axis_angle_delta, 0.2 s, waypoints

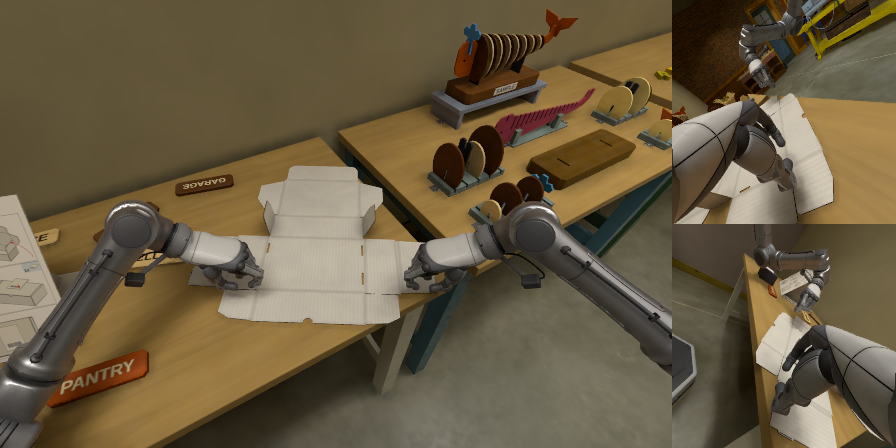R 497 -181 52, 1 22 -98, 4 98 22, 10, tips 17 32 122, 18 69 124, 7 47 80, -11 44 71. L 502 185 55, 1 -21 -98, -3 98 -21, 10, tips 17 -32 122, 18 -70 123, 7 -47 80, -11 -43 72. Base. Head 0 47. Camera 133 -1 636, 68 0 -73, -1 -100 0

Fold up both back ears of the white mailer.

right position: 3.6 2.1 1.2; rotation: 0.89 0.06 -0.44 1.1; gripper: 1.0; thumb: 0.0 0.0 0.0; index: 0.0 0.0 0.0; middle: 0.0 0.0 0.0; ring: 0.0 0.0 0.0
left position: 4.7 0.0 1.6; rotation: 0.75 0.08 -0.66 0.7; gripper: 1.0; thumb: 0.0 0.0 0.0; index: 0.0 0.0 0.0; middle: 0.0 0.0 0.0; ring: 0.0 0.0 0.0
base: 0.0 0.0 0.0
head: 0.1 0.0
